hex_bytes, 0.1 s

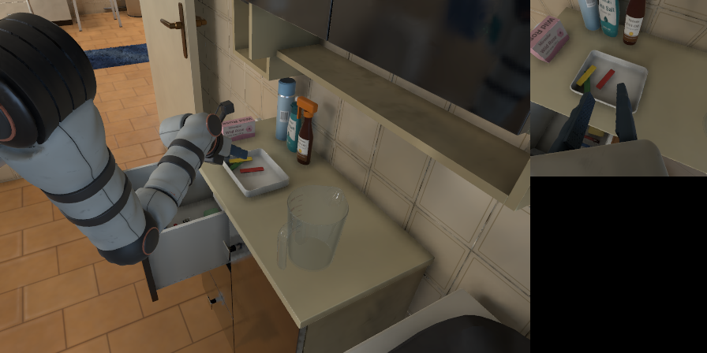R -45 509 761, 55 62 56, 82 -29 -49, 43. Camera 862, 2 60 80, 100 -3 0

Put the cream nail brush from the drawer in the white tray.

89175A88784079178F8D9
